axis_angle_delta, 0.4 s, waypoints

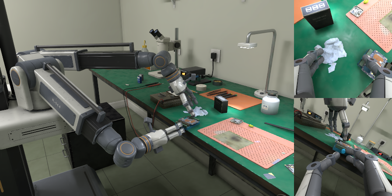R 470 -484 7, 98 20 0, 18 -85 50, 14, tips 0 -16 145, 12 15 146, -12 15 147. L 604 -414 37, 41 -34 -85, -67 -74 -3, 98, tips 0 58 146, 12 -56 147, -12 -56 147. Camera 17 -1100 409, 44 83 -34, 88 -48 -4

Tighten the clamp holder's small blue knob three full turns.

right position: 0.1 -0.3 0.4; rotation: -0.98 -0.20 0.00 53.8; thumb: 0.0 0.0 0.0; index: 0.0 0.0 0.0; middle: 0.0 0.0 0.0
left position: 0.0 0.0 -0.5; rotation: 0.92 -0.40 -0.02 1.2; gripper: 9.6; thumb: 0.0 -0.1 0.0; index: 0.0 -0.1 0.0; middle: 0.0 -0.1 0.0
